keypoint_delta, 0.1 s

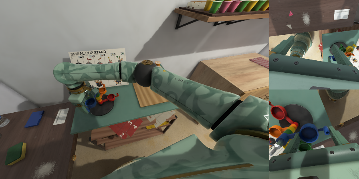R -248 417 267, -1 100 0, -4 0 -100, 83. L -472 231 72, 0 100 0, 11 0 99, 110. Base. Camera 577, 0 75 67, 100 0 0

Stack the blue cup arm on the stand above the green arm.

R501500500500501514499501488 L500500500500500501500500501 B500500500
